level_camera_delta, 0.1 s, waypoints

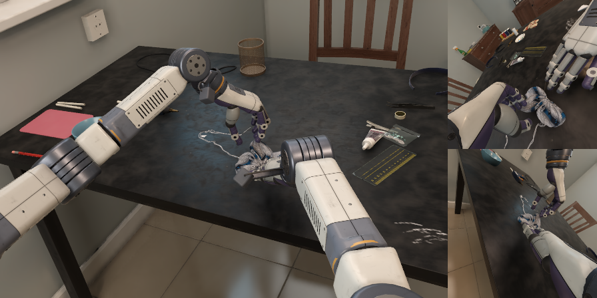R 45 612 692, -1 100 7, -21 -7 98, 28, tips 55 104 75, 26 141 100, 4 153 102, -18 145 97, -39 121 87. L -7 564 874, 0 100 0, -98 0 -18, 28, tips 15 -25 125, 21 -68 125, 4 -68 125, -13 -69 121, -28 -71 109. Base. Camera 1371, -6 56 83, 99 11 0

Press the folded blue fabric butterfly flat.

R520505535506512501501t500501499i501503496m500500500r500500500l500502497 L500500486502451497507t500504500i500496500m500497500r500497500l500497500 B500500500
